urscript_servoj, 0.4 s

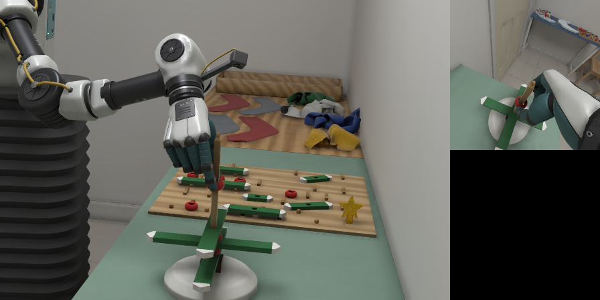R joints 37 47 70 5 -85 86, 494 -688 189, 34 -6 -94, -16 -99 0, 13, tips 15 26 124, 15 64 125, 7 45 62, -10 43 56, -22 42 51. Torso joints 304. Base. Camera 455 -1664 513, 5 96 -27, 100 -4 5
servoj([0.6459, 0.8253, 1.2215, 0.0923, -1.4879, 1.4973])
rq_move(220)
set_thumb([0.015, 0.026, 0.124])
set_index([0.015, 0.064, 0.125])
set_middle([0.007, 0.045, 0.062])
set_ring([-0.010, 0.043, 0.056])
set_little([-0.022, 0.042, 0.051])
set_torso([0.304])
set_base([0.000, 0.000, 0.0000])

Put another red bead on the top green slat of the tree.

servoj([0.5714, 0.7789, 1.1393, 0.0606, -1.3487, 1.5558])
rq_move(255)
set_thumb([0.017, 0.043, 0.119])
set_index([0.018, 0.047, 0.120])
set_base([0.000, 0.000, 0.0001])
